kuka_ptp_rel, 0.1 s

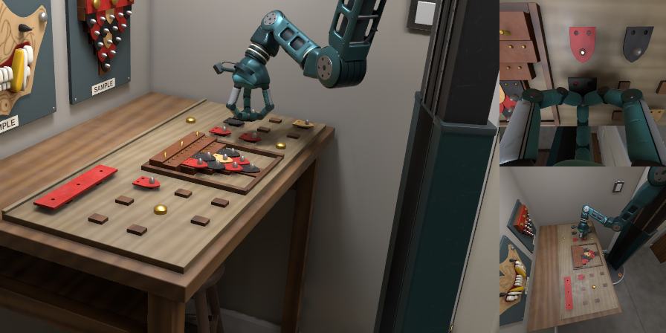R joints 59 7 98 41 -105 95, 310 -248 72, 0 0 -100, -79 -61 1, 7, tips 0 -12 135, 10 6 135, -10 6 136. Torso joints 811. Base. Camera 329 1295 601, -2 -92 -39, -100 -1 7

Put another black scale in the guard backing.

PTP_REL {A1 -3.81, A2 -1.73, A3 2.15, A4 -0.37, A5 2.10, A6 3.12}
GRIP(0.0)
